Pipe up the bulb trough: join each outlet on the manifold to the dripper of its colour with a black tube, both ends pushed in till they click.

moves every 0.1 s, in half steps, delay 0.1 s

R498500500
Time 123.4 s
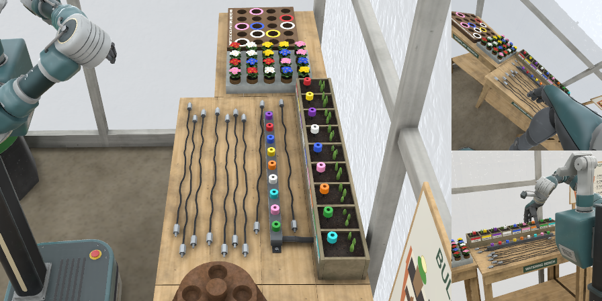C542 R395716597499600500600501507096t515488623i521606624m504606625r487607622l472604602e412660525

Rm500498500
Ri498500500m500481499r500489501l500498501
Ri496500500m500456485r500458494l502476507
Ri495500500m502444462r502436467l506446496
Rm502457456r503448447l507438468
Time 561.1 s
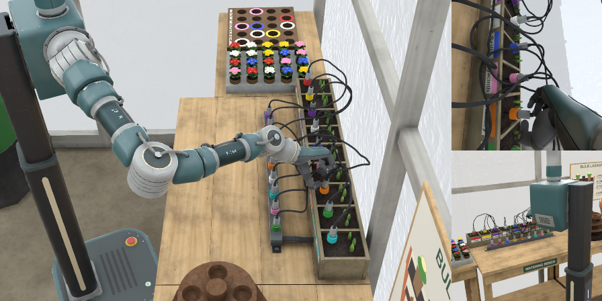C542 R557765510548576457573493568014t517526606i517568607m506543577r490540569l479539559e451707469

R476472518m500500498r500500499
R460460530r500500498
R449450543m500500497
R444446547r500500498
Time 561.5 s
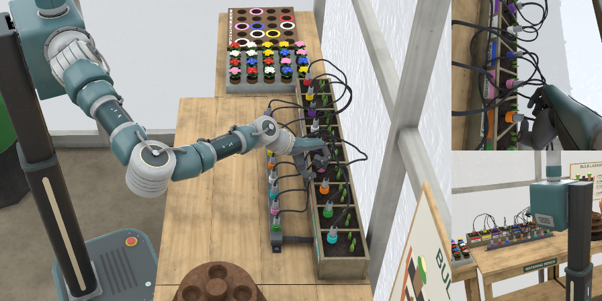C542 R552760514548576457573493568014t517526606i517568607m506543576r490540569l479539559e450704467

R456458538r500500498
R478478518
R493496506
hold
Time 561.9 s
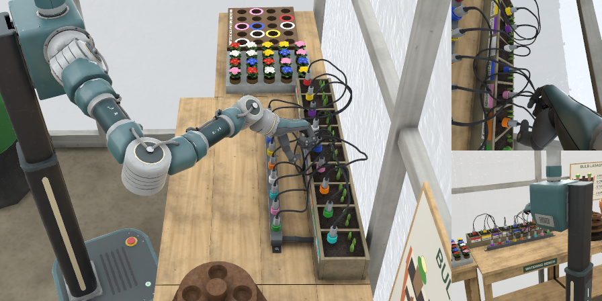C542 R544751521548576457573493568014t517526606i517568607m506543574r490540567l479539559e448701465

hold
R452480508504490509500
R409462516508482517500
R387458528509480520500
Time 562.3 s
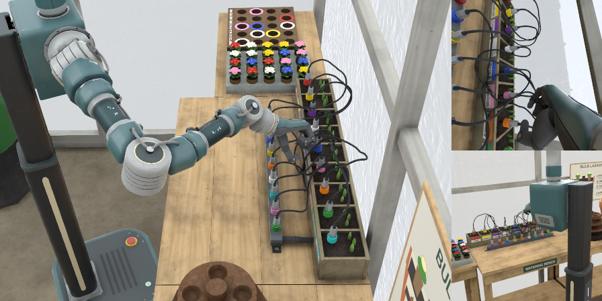C542 R543751521547577457572493569014t517526606i517568607m506543574r490540567l479539559e447698464

R389472544510480522500
R397484558512478524500
R400490570512478524500
R399494576512478524500
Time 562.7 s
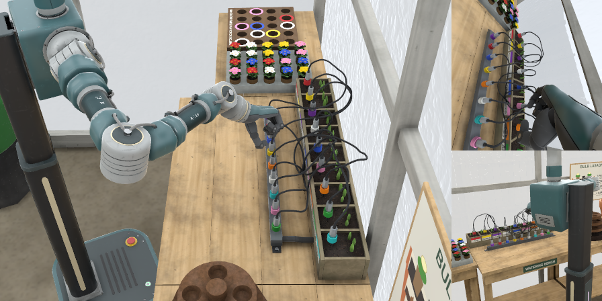C542 R521744528541586469562498578014t517526606i517568607m506543574r490540566l479539559e441684458

R398496579512478522500
R398498579512478522500
R405498575509480520500
R440498548508488515500
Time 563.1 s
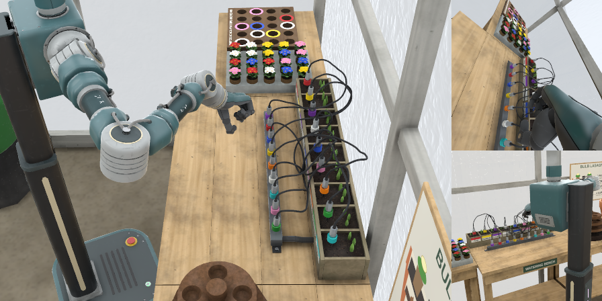C542 R501744544530594483550500587014t517526606i517568607m506543574r490540566l479539559e441684458

hold
hold
hold
hold
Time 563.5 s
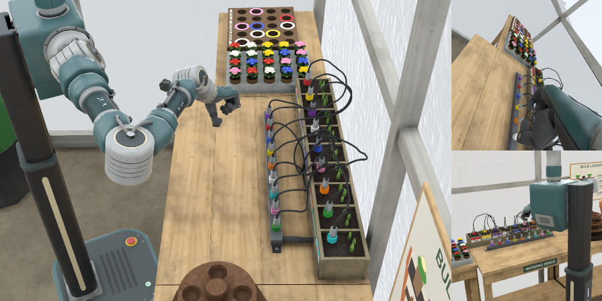C542 R490744553523597489543500590014t517526606i517568607m506543574r490540566l479539559e442687459

R497498503
hold
hold
hold
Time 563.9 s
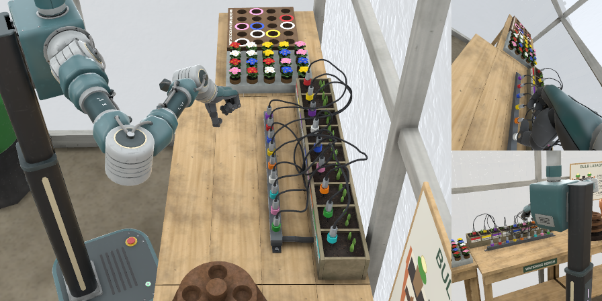C542 R490744553523597489543500590014t517526606i517568607m506543574r490540566l479539559e442687459

hold
hold
hold
hold
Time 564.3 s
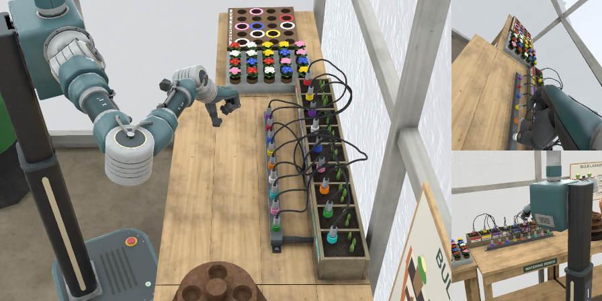C542 R490744553523597489543500590014t517526606i517568607m506543574r490540566l479539559e442687459

done
